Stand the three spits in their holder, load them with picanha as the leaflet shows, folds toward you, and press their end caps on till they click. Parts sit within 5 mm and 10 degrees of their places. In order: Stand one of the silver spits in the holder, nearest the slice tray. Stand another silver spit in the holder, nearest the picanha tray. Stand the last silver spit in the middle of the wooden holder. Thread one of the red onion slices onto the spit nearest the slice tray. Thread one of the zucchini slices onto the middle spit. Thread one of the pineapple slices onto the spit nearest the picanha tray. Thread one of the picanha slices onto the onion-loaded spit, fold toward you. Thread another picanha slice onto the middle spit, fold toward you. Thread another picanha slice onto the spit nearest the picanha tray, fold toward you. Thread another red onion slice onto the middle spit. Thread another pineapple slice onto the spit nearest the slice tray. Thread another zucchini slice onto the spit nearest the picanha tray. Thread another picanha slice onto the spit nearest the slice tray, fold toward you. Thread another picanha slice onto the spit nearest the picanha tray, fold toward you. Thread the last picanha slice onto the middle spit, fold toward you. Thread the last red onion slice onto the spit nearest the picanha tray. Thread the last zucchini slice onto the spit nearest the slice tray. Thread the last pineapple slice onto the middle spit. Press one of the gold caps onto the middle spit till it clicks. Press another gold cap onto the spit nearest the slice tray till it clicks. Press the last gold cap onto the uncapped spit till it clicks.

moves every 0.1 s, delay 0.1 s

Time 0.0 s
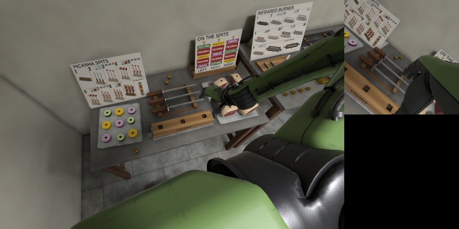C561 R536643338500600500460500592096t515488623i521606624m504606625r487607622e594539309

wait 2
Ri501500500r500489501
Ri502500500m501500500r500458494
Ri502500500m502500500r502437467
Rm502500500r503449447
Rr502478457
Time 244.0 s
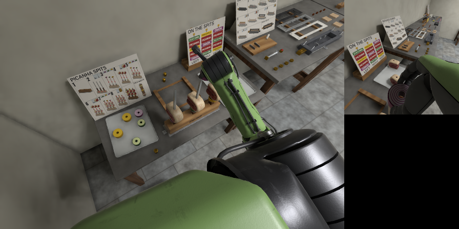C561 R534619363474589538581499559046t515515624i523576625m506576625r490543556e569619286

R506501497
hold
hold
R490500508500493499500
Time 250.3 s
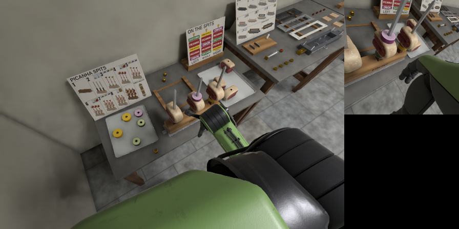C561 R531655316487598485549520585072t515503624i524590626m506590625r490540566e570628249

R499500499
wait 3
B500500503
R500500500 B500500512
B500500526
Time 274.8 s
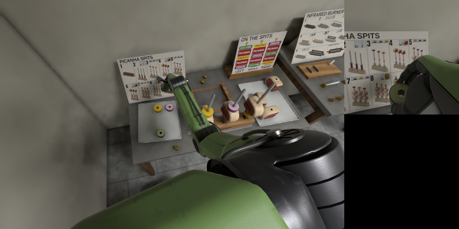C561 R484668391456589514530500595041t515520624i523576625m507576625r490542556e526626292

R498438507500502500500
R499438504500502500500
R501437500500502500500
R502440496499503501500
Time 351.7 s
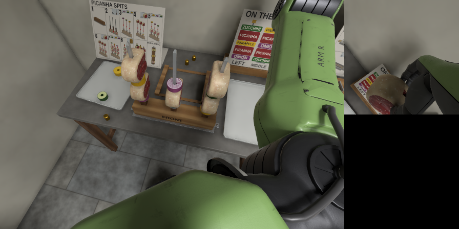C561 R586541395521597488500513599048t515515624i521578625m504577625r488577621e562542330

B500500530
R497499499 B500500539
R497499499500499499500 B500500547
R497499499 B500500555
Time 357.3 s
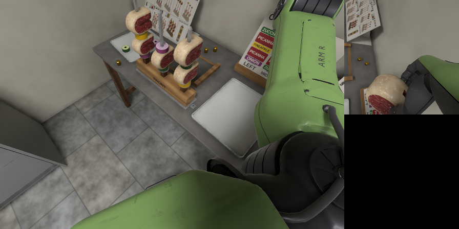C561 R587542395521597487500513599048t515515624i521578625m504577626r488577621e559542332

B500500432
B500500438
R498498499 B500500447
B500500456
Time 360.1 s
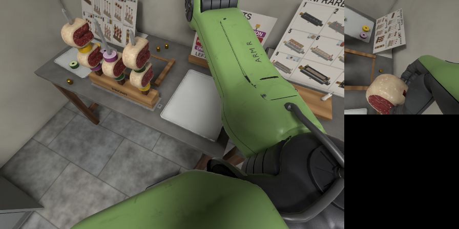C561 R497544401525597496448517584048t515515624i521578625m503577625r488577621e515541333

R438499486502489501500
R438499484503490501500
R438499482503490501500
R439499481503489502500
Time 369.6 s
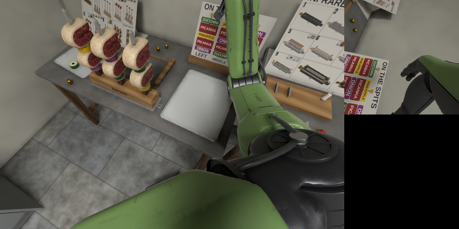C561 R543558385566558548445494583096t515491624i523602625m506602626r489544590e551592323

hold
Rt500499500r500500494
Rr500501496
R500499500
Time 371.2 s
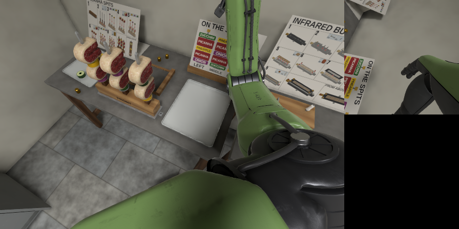C561 R543556385566558548445494583096t515488623i524606624m507607625r490540566e550592324

R500480500e500480500
R500481500e500480500
R499480500e500480500
R499479500e500478500
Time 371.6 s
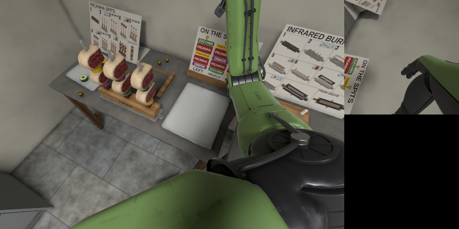C561 R543556385566558548445494583096t515488623i524606624m507607625r490540566e550592324

R499478499e500478500
R500479499e500479500
R500481500e500480500
R500484500e501483498
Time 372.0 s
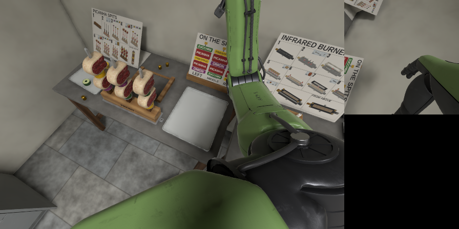C561 R543556385566558548445494583096t515488623i524606624m507607625r490540566e550592324

R500490500e502488497
R500495500e501494498
R500499500
hold
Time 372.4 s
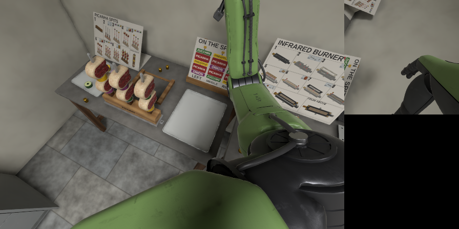C561 R543558385566558548445494583096t515488623i524606624m507607625r490540566e551593323

hold
hold
B500500501
B500500510
B500500526
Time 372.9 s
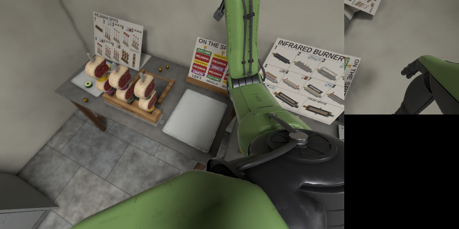C561 R543558385566558548445494583096t515488623i524606624m507607625r490540566e551593323

R498500501 B500500543
B500500556
R497499500 B500500563
B500500564
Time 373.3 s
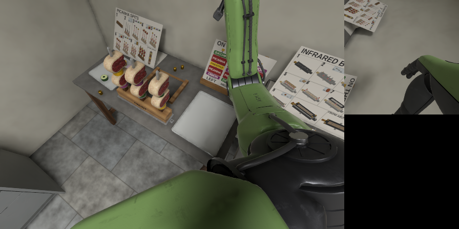C561 R543558385566558548445494583096t515488623i524606624m507607625r490540566e553593322

R500499499500500500500 B500500558
B500500546
B500500530
R501500500 B500500512
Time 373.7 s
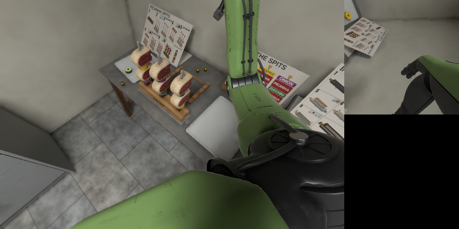C561 R543558385566558548445494583096t515488623i524606624m507607625r490540566e552592322

R502500499 B503500502
B509500500
B516500503
B523500506
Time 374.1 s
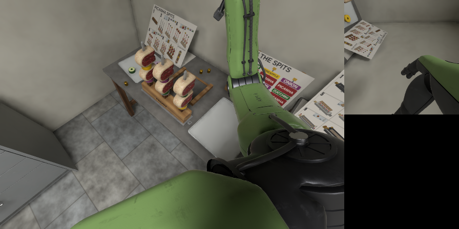C560 R543557385566558548445494583096t515488623i524606624m507607625r490540566e551593323

B529500509
B535500510
B541500511
B546501513
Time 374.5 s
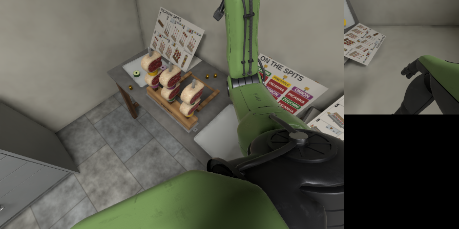C561 R543558385566558548445494583096t515488623i524606624m507607625r490540566e552593321

B551501515
B555501514
B559501514
B563501516
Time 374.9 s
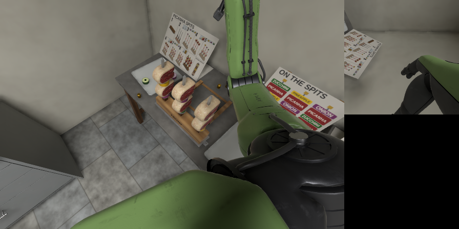C561 R543558385566558548445494583096t515488623i524606624m507607625r490540566e553592320

B566501517
B568501518
B571501519
B572501519
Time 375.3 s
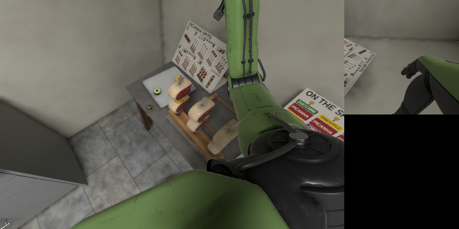C561 R543558385566558548445494583096t515488623i524606624m507607625r490540566e553592319

B573502520
B572502520
B572501518
B571501517
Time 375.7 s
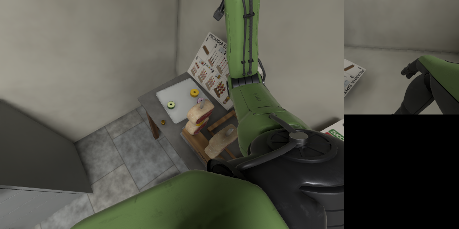C561 R543558385566558548445494583096t515488623i524606624m507607625r490540566e553592319

B569501519
B567501518
B564501517
B561501516
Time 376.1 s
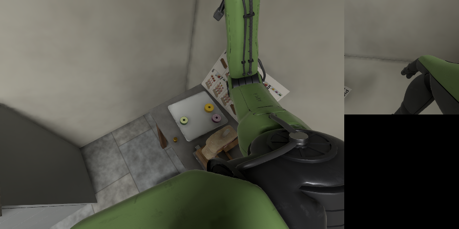C561 R543558385566558548445494583096t515488623i524606624m507607625r490540566e553592319

B556501515
B552501513
B547501512
B542501511
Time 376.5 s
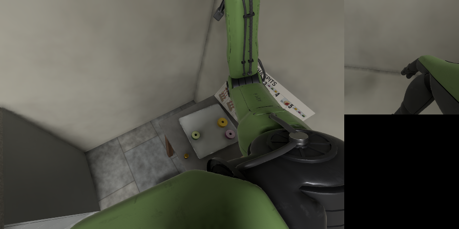C561 R543558385566558548445495583096t515488623i524606624m507607625r490540566e553592320

B536501509
B531501507
B524500505
B518500503
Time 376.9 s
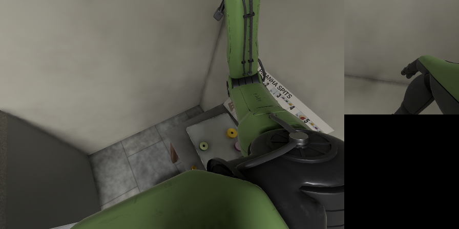C561 R543558385566558548445495583096t515488623i524606624m507607625r490540566e552592321

B511500503
hold
hold
hold
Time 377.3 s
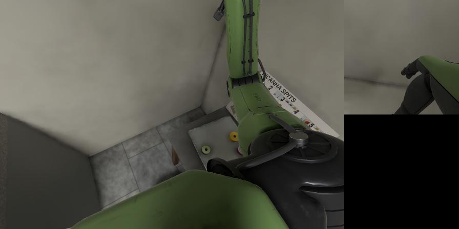C561 R543558385566558548445495583096t515488623i524606624m507607625r490540566e551592323

hold
hold
hold
hold
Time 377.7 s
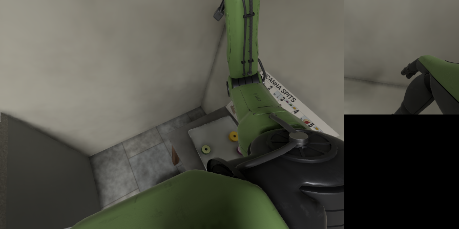C561 R543558385566558548445494583096t515488623i524606624m507607625r490540566e551592323

hold
R503512502500502501500t500503501i500497501m500496500
R506528506499504503500t500511501i500488501m500487500
R510543509498506504500t500512501m500487500
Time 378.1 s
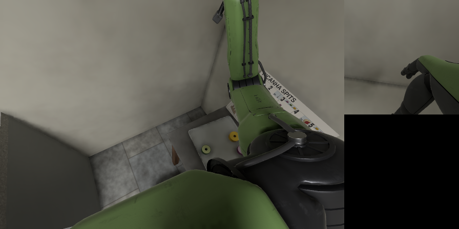C561 R544561385566559546446494584096t515489624i524604625m507604625r490540566e552594322

R514553509498507505500t500512500i500489499m500487500
R515558507499507505500t500504500i500497500m500494501
R515560505500506505500t500505500i500495500m500495500
R515560502500505506500t500506500
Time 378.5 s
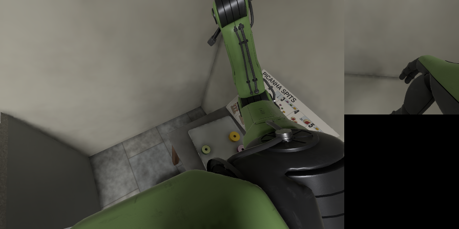C561 R550585389566565538456493589073t515502624i524591625m507590625r490540566e562603312

R515560500500505506500t500503500i500498500
R516560499501504506500t500504500i500499500m500498500
R516560497501503507500t500499500m500500501
R516559493501502508500
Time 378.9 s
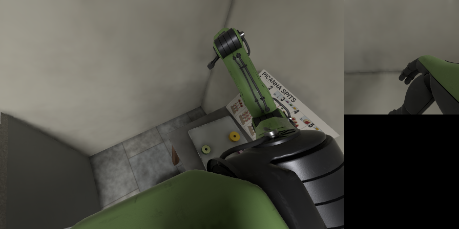C561 R557612388562571534463488592066t515507624i524588625m507587625r490540566e573609298

R517559490501501508500m500501500
R517559487501500509500
R518558484501500511500
R518556480500500512500
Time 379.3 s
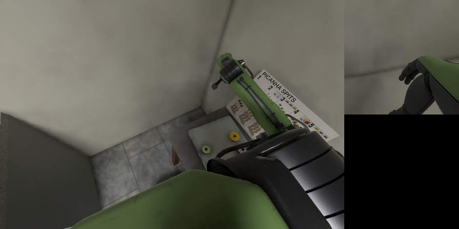C561 R564638384553578534466482593067t515506624i524588625m507588625r490540566e584610284

R519555477500499513500
R519553473499499515500
R520551469498499516500
R521547465497499517500
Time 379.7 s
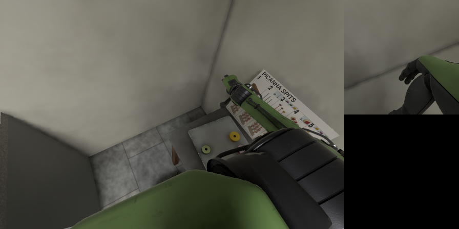C561 R572662373535587533470477593067t515506624i524588625m507588625r490540566e594607272

R522544461496499518500
R522540457495500519500
R523535454494502520500
R524529451492503521500
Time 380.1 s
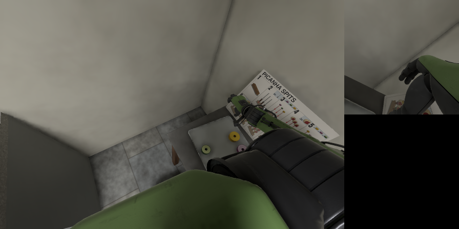C561 R581681356510596527476476594067t515506624i524588625m507588625r490540566e600602262

R524525447491504521500
R524520446491505521500
R524516444490506521500
R524511443489507521500
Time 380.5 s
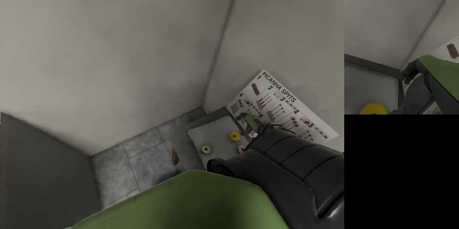C561 R591692333480597515489483598067t515506624i524588625m507588625r490540566e605596255

R523506445489508519500
R519502453490508516500
R514500464492506512500
R508499481496503506500
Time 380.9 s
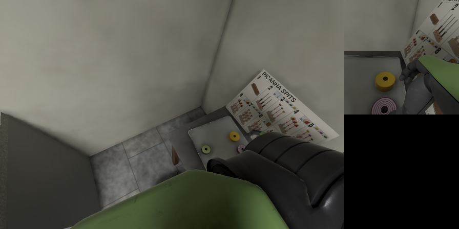C561 R600694310456590504504497600067t515506624i524588625m507588625r490540566e607593248

R502499494
hold
R499500501500500500500
R498501501500501500500
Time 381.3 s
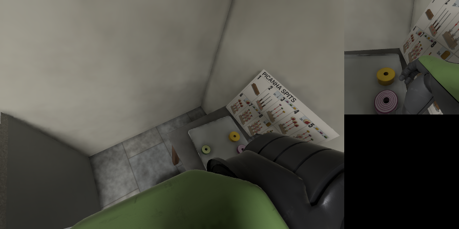C561 R601694307453588503505500600067t515506624i524588625m507588625r490540566e607592246

R490507501500503500500
R482513502500506500500
R481517501500508500500
R484517501500508500500
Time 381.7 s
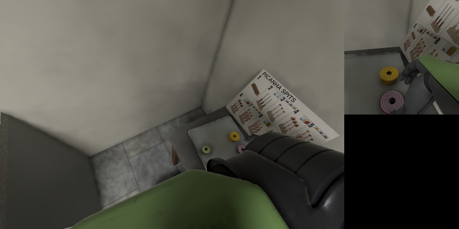C561 R596698308453588506512500599067t515506624i524588625m507588625r490540566e606595244

R491517501500508500500
R497516500500507500500
R500510499500504500500
hold
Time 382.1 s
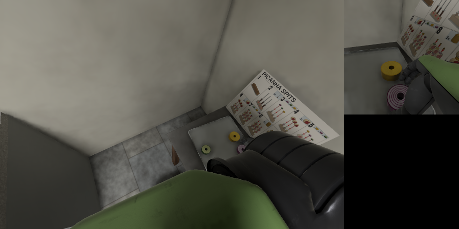C561 R592705308454588511522500597067t515506624i524588625m507588625r490540566e600602241

hold
Rt500504500i500496500m499496500
Rt500512500i500489500m499488500
Rt500504500i500498500m499497500
Rt500509500i500497500m500496500r500500497
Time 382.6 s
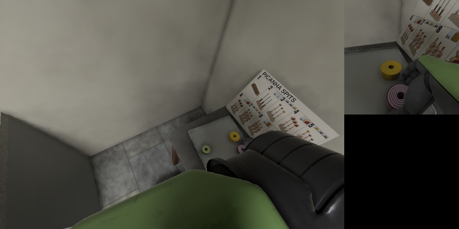C561 R593705308454588511523500597059t515510625i524583625m507585625r490540566e600603241

Rt500508499i500497499m500496499
Ri500495500r500500497
R500498500t500507499i500496500m499494500r500500497
R500487501500495500500i500496500m499493500r500500497
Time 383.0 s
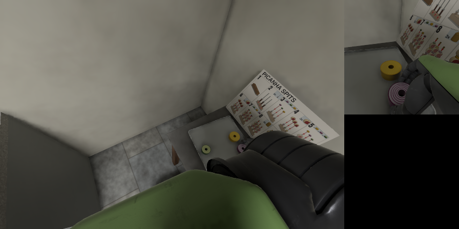C561 R593705308454588511523500597050t515516624i524579625m507582625r490540563e599603241

R500475504500489500500t500507499r500500497
R497468514502486500500t500508499i500496500m500493499r500500497
R494465527504485500500m500494499
R488459538506483501500r500501498
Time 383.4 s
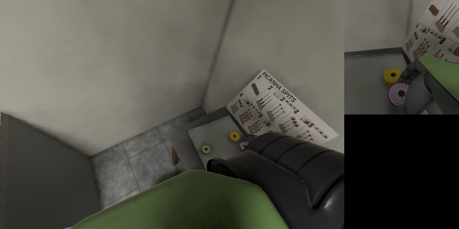C561 R592696311453588506509499600048t516516624i524578625m506580625r490541559e605595245

R483454544507481502500
R478451543507479502500
R474451539506479502500r500501499
R474458530504482501500
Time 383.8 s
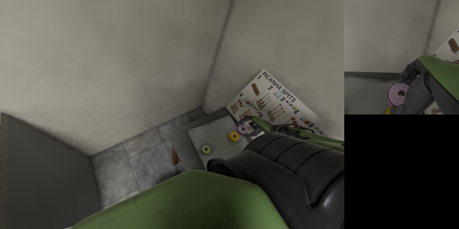C561 R585677328451587500481489598048t516516624i524577626m506580625r490541557e611582260

R478467521503485501500
R487481511502491501500r499501499
hold
hold
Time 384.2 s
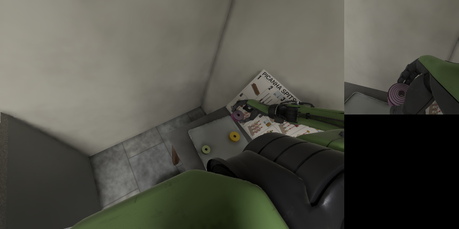C561 R576663337450587493460485590048t516516624i524577626m506580625r490543556e613572272

hold
hold
hold
B500500498
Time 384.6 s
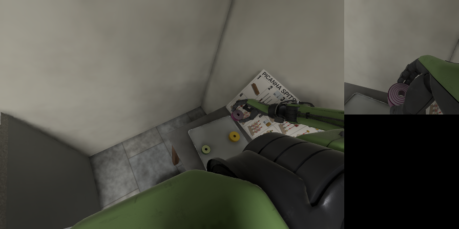C561 R576663337450586493460484590048t516516624i524577626m506580625r489543556e612572272

B500500491
B500500481
B500500470
R501500499 B500500461
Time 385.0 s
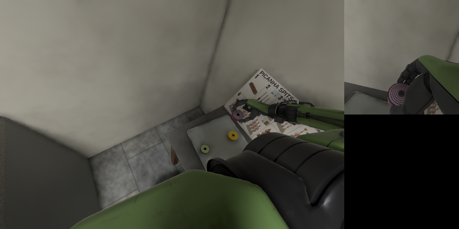C561 R576663337450586493460484590048t516516624i524577626m506580625r489543556e613573272

B500500453
B500500445
B500500438
R500500499 B500500433
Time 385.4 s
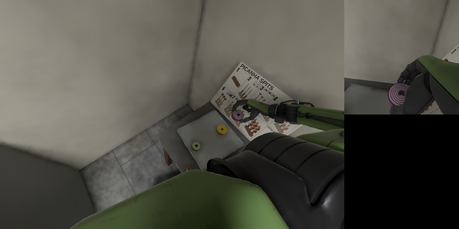C561 R577663337450586493460484590048t516516624i524577626m506580625r489543556e612573272

B500500428
B500500424
R500500500 B500500421
B500500420
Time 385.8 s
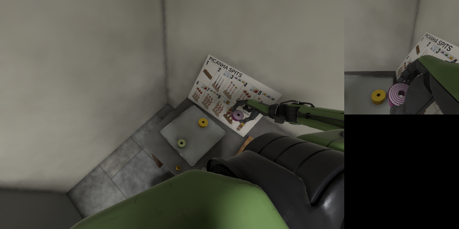C561 R577663337450586493460484590048t516516624i524577626m506580625r489543556e612573272

R500500500 B500500419
B500500421
B500500424
B500500427
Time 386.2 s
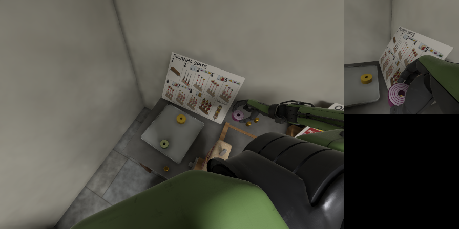C561 R577663337450586493460484590048t516516624i524577626m506580625r489543556e612573272

B500500432
B500500438
B500500445
Rt499508499i499497499 B500500453
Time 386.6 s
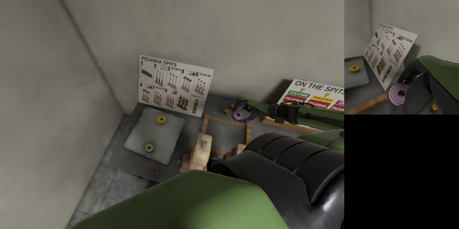C561 R577663337450586493460484590048t516516624i524577626m506580625r489543556e612573272

B500500461
R499499501 B500500471
R498499501 B500500480
B500500490
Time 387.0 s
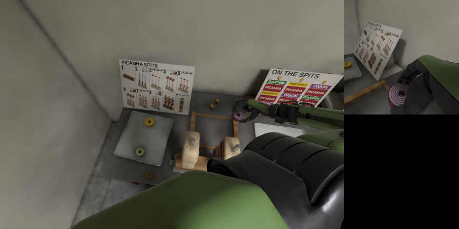C561 R577663337450586493460484590048t515516624i523577625m506579625r489543556e612573272

B498500494
B492500488
B484500475
B476501462
